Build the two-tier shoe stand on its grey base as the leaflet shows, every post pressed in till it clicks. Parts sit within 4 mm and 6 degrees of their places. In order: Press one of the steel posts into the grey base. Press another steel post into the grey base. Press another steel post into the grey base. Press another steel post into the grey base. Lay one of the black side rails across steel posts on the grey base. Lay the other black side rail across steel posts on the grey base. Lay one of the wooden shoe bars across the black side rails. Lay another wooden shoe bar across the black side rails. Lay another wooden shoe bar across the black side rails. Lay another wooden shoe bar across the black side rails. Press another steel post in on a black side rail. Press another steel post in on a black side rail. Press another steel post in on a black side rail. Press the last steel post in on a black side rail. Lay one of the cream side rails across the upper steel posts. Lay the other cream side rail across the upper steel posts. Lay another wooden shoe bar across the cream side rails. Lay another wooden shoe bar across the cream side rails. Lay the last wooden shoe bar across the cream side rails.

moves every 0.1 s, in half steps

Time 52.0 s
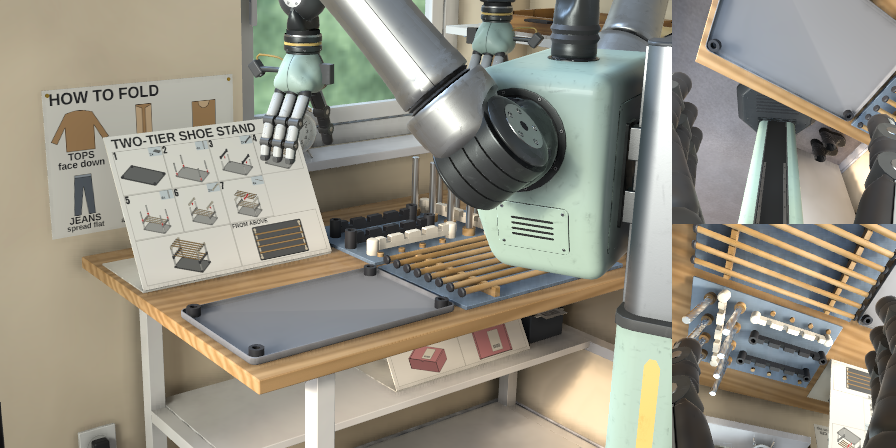C518 R575593739500600500449500414126t500425645i523574647m500574647r477574647e638512695 L487597648500600500551500586126t500576645i523426647m500426647r477426647e492514572

R502498496 L502498496
B503496505
B511486518
B521474535
B529465548
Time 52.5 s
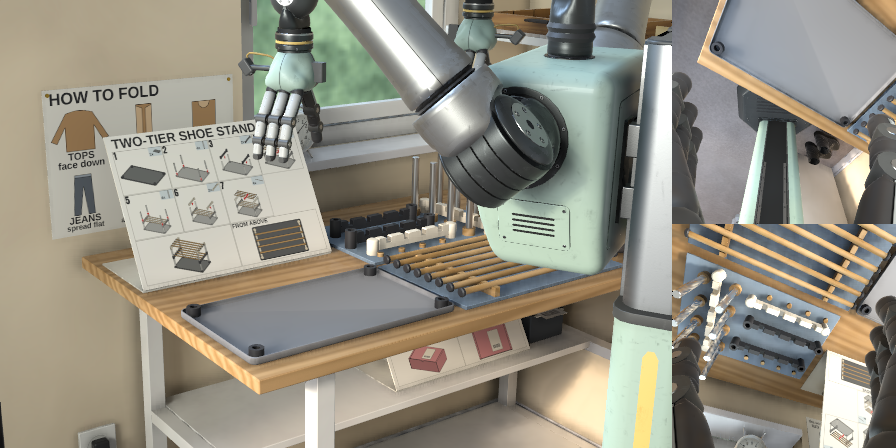C518 R564592746500600501456501410126t500425645i523574647m500574647r477574647e631512705 L482597649500600500544500590126t500576645i523426647m500426647r477426647e492515574

B534460554
B534460553
L500498496 B528466545
B519477532
B509490516
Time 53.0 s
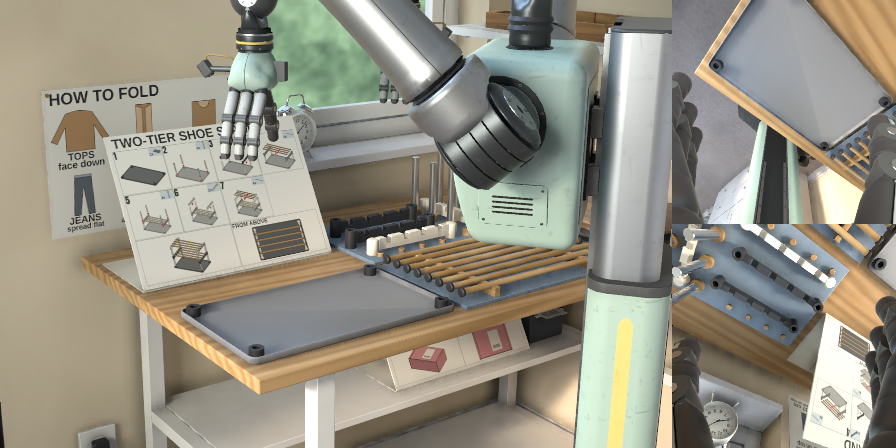C518 R533593763501600500471500404126t500425645i523574647m500574647r477574647e605512733 L468598655500600499529500596126t500576645i523426647m500426647r477426647e491514580

hold
hold
hold
hold
hold
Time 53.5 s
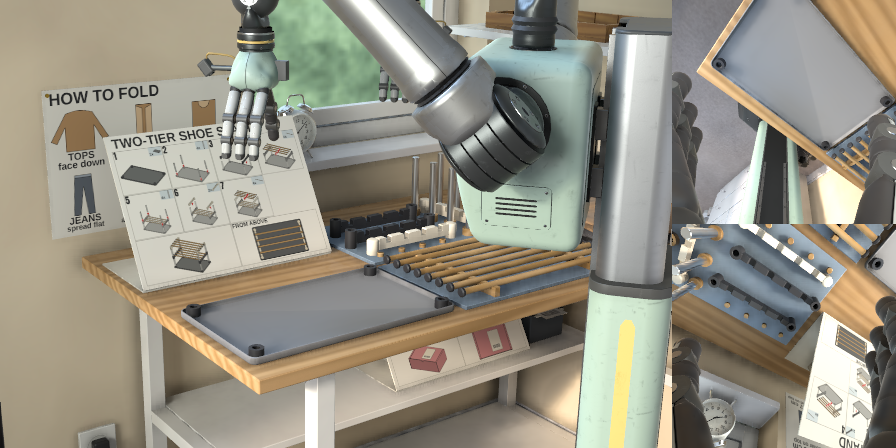C518 R533593762500600500471500404126t500425645i523574647m500574647r477574647e604512734 L468597654500600500529500596126t500576645i523426647m500426647r477426647e491514580

hold
hold
hold
hold
hold
